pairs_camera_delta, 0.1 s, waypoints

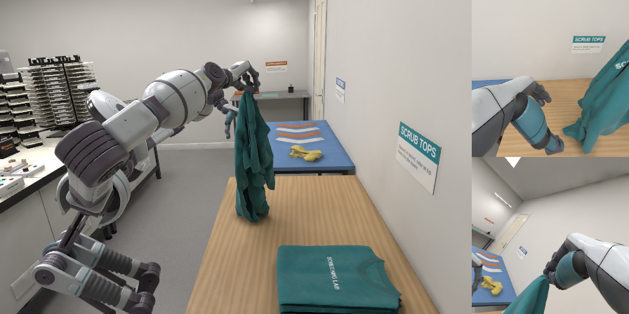R 62 -262 1180, 54 41 73, 39 -90 21, 0, tips 19 51 153, 31 62 155, 6 59 153. L 18 -110 1517, 7 98 -19, -100 7 -2, 91, tips 21 -3 154, 30 -114 155, 6 -115 154. Base. Camera 763, -7 -94 -35

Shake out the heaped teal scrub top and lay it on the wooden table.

R: position x=+3 y=+0 z=-1 rotation rx=-0.3 ry=-5.0 rz=-1.5 thumb thumb_x=+7 thumb_y=+35 thumb_z=-17 index index_x=-3 index_y=-24 index_z=-12 middle middle_x=+1 middle_y=-8 middle_z=-5 | L: position x=+6 y=+2 z=-3 rotation rx=-4.8 ry=+0.5 rz=+0.1 grip=+5 thumb thumb_x=-1 thumb_y=+4 thumb_z=+0 index index_x=+0 index_y=-2 index_z=+0 middle middle_x=+0 middle_y=-1 middle_z=+0
